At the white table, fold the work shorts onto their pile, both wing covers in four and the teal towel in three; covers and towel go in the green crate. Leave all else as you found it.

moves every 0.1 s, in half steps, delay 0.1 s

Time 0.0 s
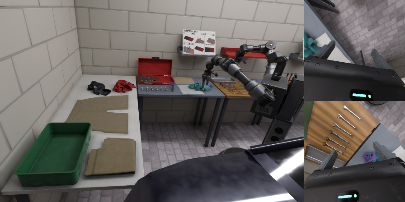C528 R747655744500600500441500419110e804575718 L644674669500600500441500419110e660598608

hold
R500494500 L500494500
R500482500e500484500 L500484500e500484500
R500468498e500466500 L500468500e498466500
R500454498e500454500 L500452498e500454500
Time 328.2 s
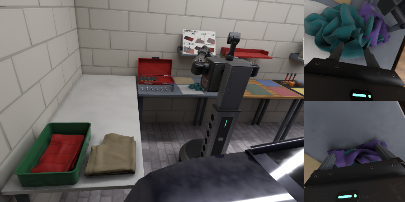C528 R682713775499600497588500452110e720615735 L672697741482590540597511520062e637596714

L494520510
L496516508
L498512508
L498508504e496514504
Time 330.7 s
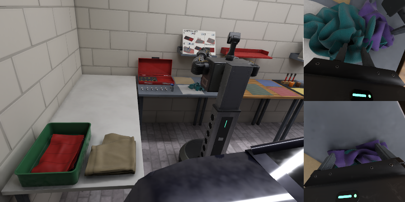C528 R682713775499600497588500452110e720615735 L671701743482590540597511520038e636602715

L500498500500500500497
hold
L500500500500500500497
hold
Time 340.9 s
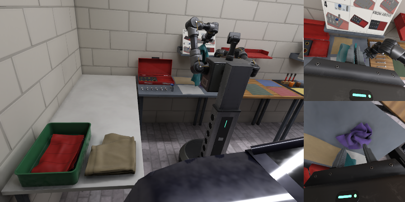C528 R687680771479597488571507430050e740596734 L642579748502561579600500498005e587532669

R518464480488524524500 L492444498506502500500
R520466478488524524500 L492446500506502498500
R522468478488526524500 L492448500506502498500e496490474
R524468476488526524500 L492448498508500500500
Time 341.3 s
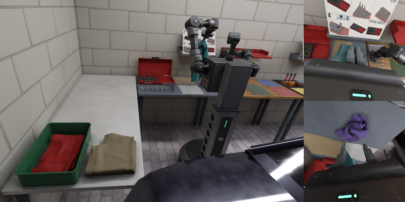C528 R691672767460591486555511417050e758598731 L640568748503558581600500496005e585530664

R526468474490526524500 L490450498508500500500
R528470472490524524500 L490452498506502500500
R530474470488524524500 L492454498506502500500e494500494
R532476470488524526500 L492456500506502500500
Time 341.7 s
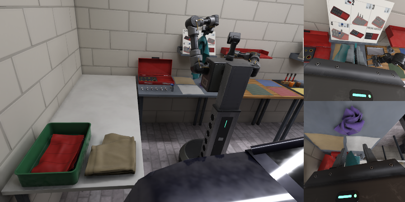C528 R697666762443581488536512408050e777603725 L639558748504555584600500496005e584528660

R536476468488526526500 L492458500506502500500
R538478466488526524500 L494460498506502500500
R538480464490524522500 L496464496506500500500
R538484466490522522500 L494466496506500498500
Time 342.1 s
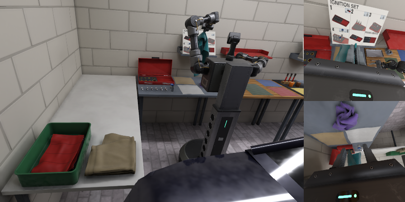C528 R705661755428569494516508402050e795611713 L637549748504551586600500495005e583528658

R536488470490520520500 L494472498506502500500
R532492472492518518500 L494478500506502500500
R526492476494514516500 L496484500
R522496480494512514500 L496486498
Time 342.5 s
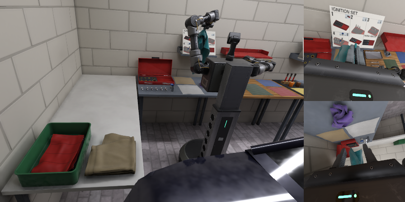C528 R712659749419558502500503400050e809616699 L636544747505548588600500494005e583527656

R518496486496510510500 L498488498502500500500
R512498490498506506500 L498492500
R506500494498502504500 L500496500502502500500
L498500500
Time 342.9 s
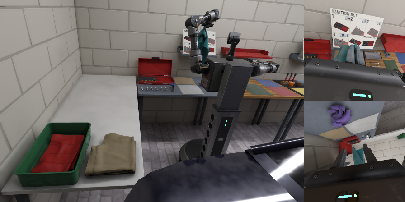C528 R716658746415553505494500400050e814619692 L636542747505547588600500494005e583527655

hold
hold
hold
hold
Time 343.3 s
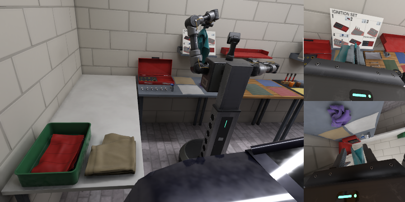C528 R716658746415553505494500400050e814619691 L636542747506547588600500493005e582527655

hold
hold
hold
hold
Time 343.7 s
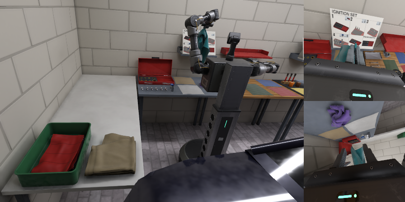C528 R716658746415553505494500400050e814619691 L636542747506547588600500493005e583527655

hold
hold
hold
hold
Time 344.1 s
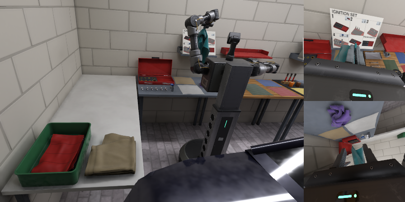C528 R716658746415553505494500400050e814619691 L636542747506547588600500493005e583527655

hold
hold
hold
hold
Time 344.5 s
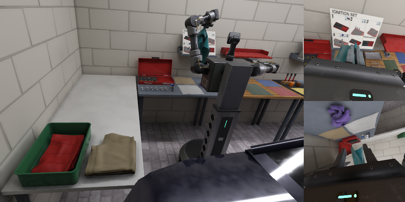C528 R716658746415553505494500400050e814619691 L636542747506547588600500493005e583527655

hold
hold
hold
hold
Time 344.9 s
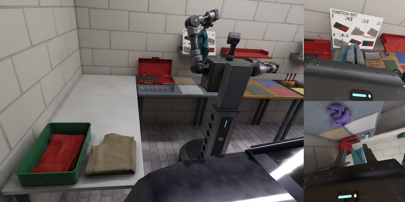C528 R716658746415553505494500400050e814619691 L636542747506547588600500493005e583527655

hold
hold
hold
hold
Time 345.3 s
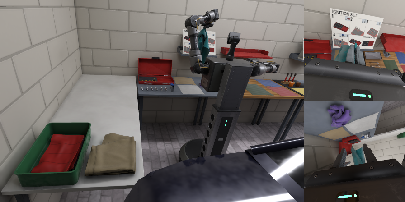C528 R716658746415553505494500400050e814619691 L636542747506547588600500493005e583527655

hold
hold
hold
hold
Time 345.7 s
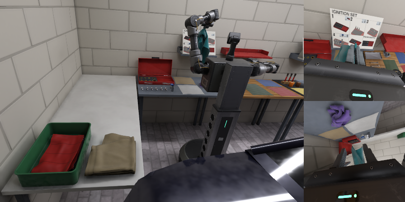C528 R716658746415553505494500400050e814619691 L636542747506547588600500493005e583527655

R498498500 B499500501
B496500510
B490500525
R496498498 L496498496 B483499542
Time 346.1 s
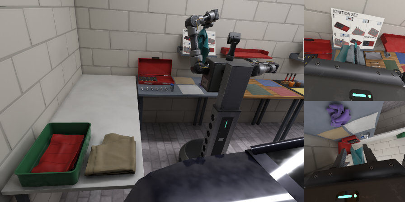C528 R714658746415553503496500400050e814619692 L634542746504547588600501495005e582527654

L492496492 B478499556
B475499564
R498498498 L496498494500498500500 B472498570
R500500500 B471498573
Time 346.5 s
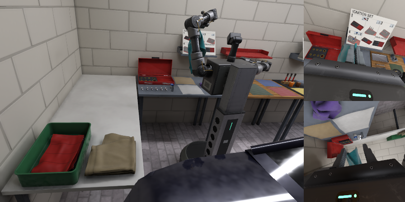C528 R693658742416553489513500401050e802619704 L614542728490547588599500512004e579527632

B472498569
B475499561
B480499549
L502500504 B485499537
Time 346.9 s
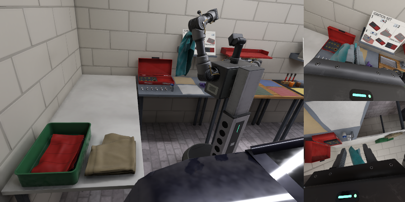C528 R670658732419553473532500405050e784619718 L595541703472547584595501531004e580527601

R502502504 B492500522
R504502504 B498500509
L502502508 B501500508
B501500517
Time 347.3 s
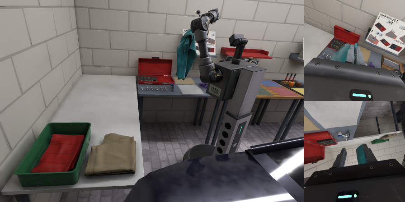C528 R664658729421553468537500407050e777619722 L591542696467547582593501537004e583527590

L498500498 B502500528
R496498496 B503500538
B503500547
B504500556
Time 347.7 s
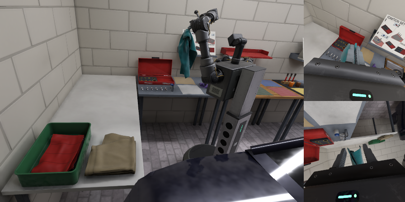C528 R651658728424553461545500411050e767619729 L582542689460547579589501545004e583527584

R498500500 L498498500 B504500562
L498498498 B505500568
B505500574
B506500578
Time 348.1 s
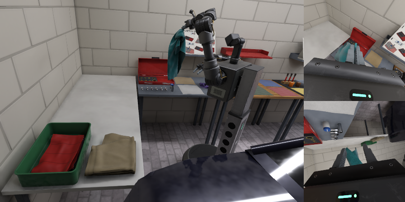C528 R625658722433553448561500421050e739619744 L564542670446547570579501561004e585527568

R498500498 B506500581
B506500583
B506500583
B506500582
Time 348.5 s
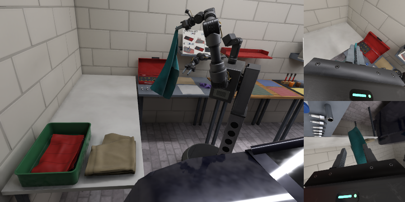C528 R594658707447553433578500438050e700619756 L547542642431547555562501578004e592527549

B505500581
B505500576
B505500571
B505500565
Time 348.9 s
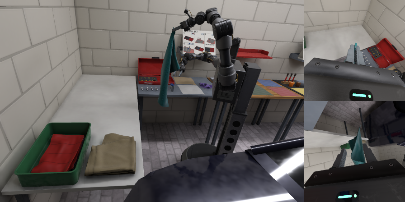C528 R568658686464553423591500458050e660619758 L538542612420547537543500591004e603527531

B505500559
B504500552
B503500543
R502498502 L502500502 B502500533
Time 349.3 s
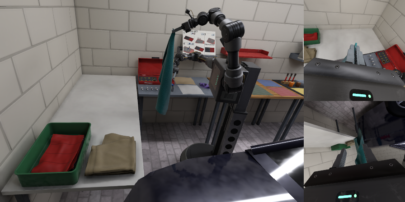C528 R553658668478553418596500474050e630619754 L536542590415547523527501596004e614527520

R504498502 B502500522
Re504492500 B501500512
R502500504 L502498504 B502500504
B507500501
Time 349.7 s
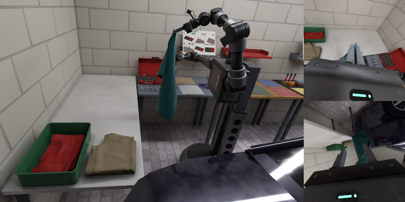C528 R549658661483553417598500479050e618618751 L536542582414547518521501598004e619527516

B515500502
B523500505
B531500507
B539500509
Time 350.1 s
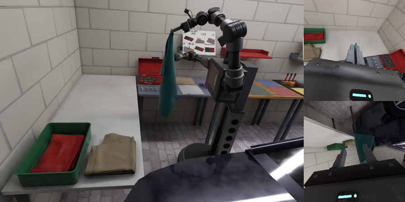C528 R542658661483553417598500480050e612618751 L530541582413547518521501598004e614527517

B547500510
B553501511
B558501512
B563501512
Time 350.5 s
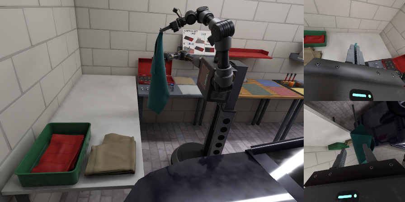C528 R520658658485553416598500483050e589618750 L510541579413547515517501598004e597527516

B567501511
B570501513
B572501513
B572501513
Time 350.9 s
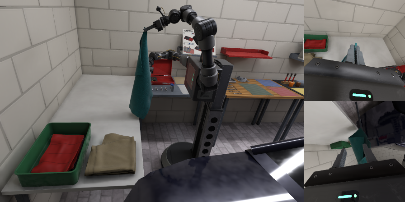C528 R489658653489553416599500486050e555618747 L481542573413547512514501599004e572527514

B574501513
B571501512
B569501512
R502500500 B566501512
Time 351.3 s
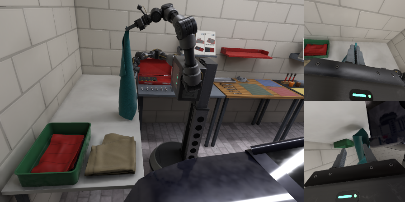C528 R456658646492553415600499490050e519618743 L451542567412547509510501599004e545527511

B563500511
B556500509
B550500510
B545500510
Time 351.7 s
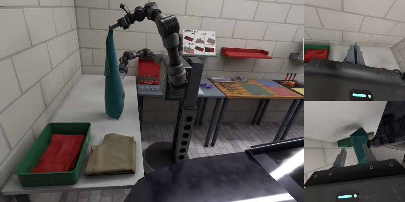C528 R428658640494553415600499493050e488618739 L426542560412547506507501600004e521527507

B537500507
B530500506
B521500505
B513500503
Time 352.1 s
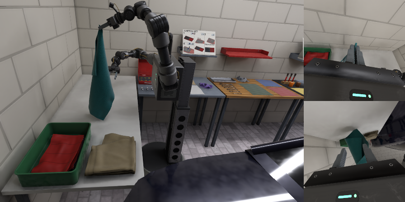C528 R413658636496553415600499495050e468618736 L412542556412547504505501600004e507527505

hold
hold
hold
hold
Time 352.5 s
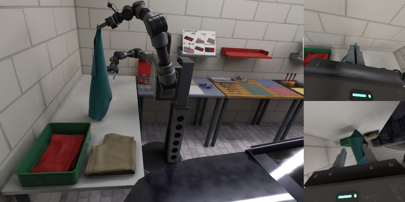C528 R411658635497553415600500496050e464618735 L411542555412547504504501600004e504527504

hold
hold
hold
hold
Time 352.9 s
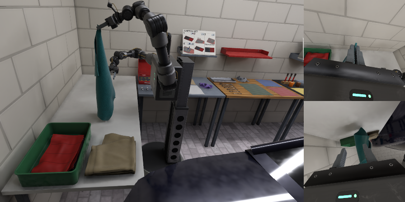C528 R411658635496553415600500496050e464618735 L411542555412547504505501600004e504527504

hold
hold
hold
hold
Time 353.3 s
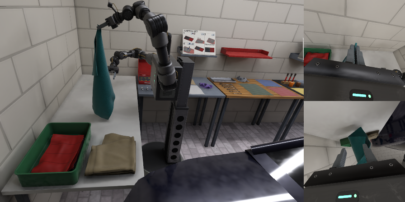C528 R411658635496553415600500496050e464618735 L411542556412547504505501600004e504527504

hold
hold
hold
hold
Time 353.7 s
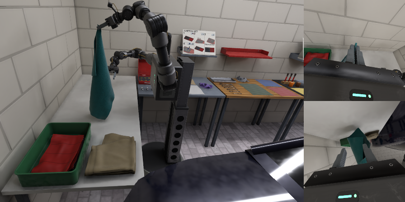C528 R411658635496553415600500496050e464618735 L411542556412547504505501600004e504527504

hold
hold
hold
hold
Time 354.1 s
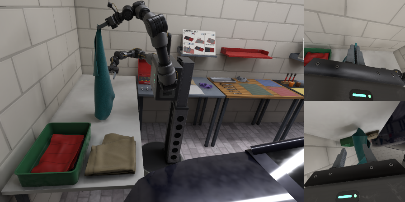C528 R411658635496553415600500496050e464618735 L411542555412547504505501600004e504527504

hold
hold
hold
hold
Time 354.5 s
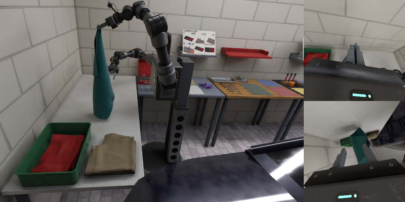C528 R411658635496553415600500496050e464618735 L411542555412547504505501600004e504527504

hold
hold
hold
hold
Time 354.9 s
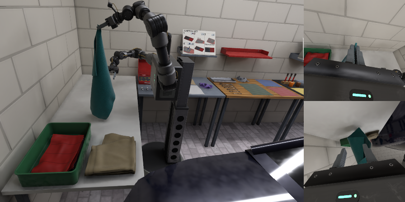C528 R411658635496553415600500496050e464618735 L411542555412547504505501600004e504527504

hold
hold
hold
hold
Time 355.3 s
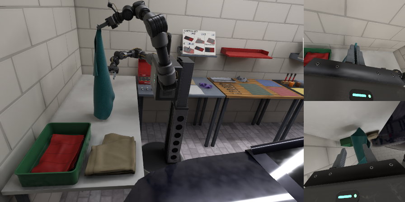C528 R411658635496553415600500496050e464618735 L411542555412547504505501600004e504527504

hold
hold
hold
hold
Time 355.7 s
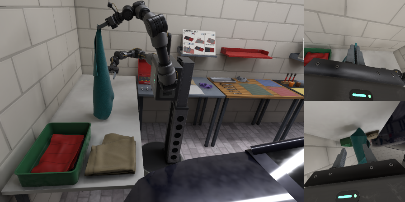C528 R411658635496553415600500496050e464618735 L411542555412547504505501600004e504527504

hold
hold
hold
hold
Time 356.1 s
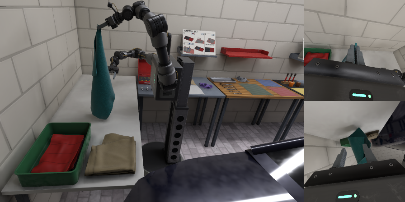C528 R411658635496553415600500496050e464618735 L411542555412547504505501600004e504527504

hold
hold
hold
hold
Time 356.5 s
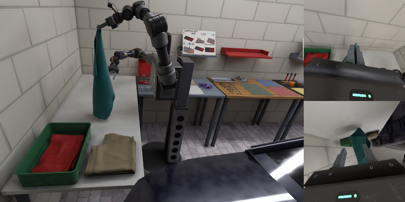C528 R411658635496553415600500496050e464618735 L411542555412547504505501600004e504527504

hold
hold
hold
hold
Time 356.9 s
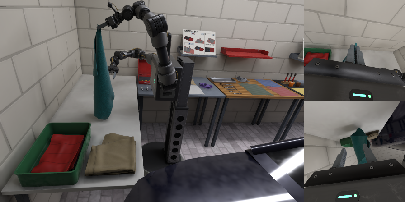C528 R411658635496553415600500496050e464618735 L411542555412547504505501600004e504527504

hold
hold
hold
hold
